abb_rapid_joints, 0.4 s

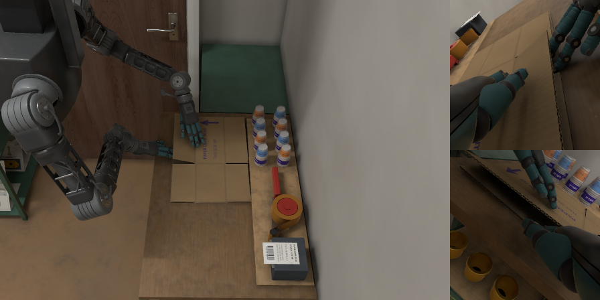R joints 24 18 -95 100 -18 -72 89, 276 75 -19, 4 7 -100, 97 23 6, 32, tips 55 104 75, 29 143 98, 5 157 96, -17 147 95. L joints -1 38 -24 96 66 -53 -56, 416 214 3, 2 -3 -100, -41 91 -3, 27, tips 55 -104 75, 28 -142 97, 10 -150 106, -17 -142 101. Torso joints 525. Base. Camera 520 -1081 1398, 3 65 -76, 100 1 5
T_ROB_R: MoveAbsJ [23.8,17.9,-95.2,99.5,-18.2,-72.1,89.0], vmax, fine, tool0;
T_ROB_R: g_MoveTo 31.5;
T_ROB_R: Set_thumb [55.4,103.5,74.5];
T_ROB_R: Set_index [28.8,142.8,98.0];
T_ROB_R: Set_middle [4.6,157.3,96.1];
T_ROB_R: Set_ring [-16.8,146.6,95.3];
T_ROB_L: MoveAbsJ [-1.4,37.6,-23.5,96.1,65.8,-53.5,-56.4], vmax, fine, tool0;
T_ROB_L: g_MoveTo 26.8;
T_ROB_L: Set_thumb [55.2,-104.0,74.6];
T_ROB_L: Set_index [27.8,-141.9,97.0];
T_ROB_L: Set_middle [9.8,-149.8,105.9];
T_ROB_L: Set_ring [-16.9,-142.1,101.2];
Set_torso [525.1];
Set_base [0.0,0.0,0.0];

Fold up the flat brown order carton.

T_ROB_R: MoveAbsJ [23.9,18.3,-94.5,99.5,-16.3,-72.0,88.5], vmax, fine, tool0;
T_ROB_R: g_MoveTo 31.4;
T_ROB_R: Set_thumb [55.5,103.6,74.1];
T_ROB_R: Set_index [26.2,143.7,96.2];
T_ROB_R: Set_middle [-0.1,157.4,96.6];
T_ROB_R: Set_ring [-17.7,143.9,98.8];
T_ROB_L: MoveAbsJ [-2.2,46.4,-19.2,99.8,68.1,-58.4,-55.2], vmax, fine, tool0;
T_ROB_L: g_MoveTo 24.9;
T_ROB_L: Set_thumb [55.6,-103.9,73.6];
T_ROB_L: Set_index [26.8,-143.1,96.9];
T_ROB_L: Set_middle [5.6,-146.8,109.0];
T_ROB_L: Set_ring [-17.9,-145.5,96.8];
Set_base [0.0,-0.1,0.0];
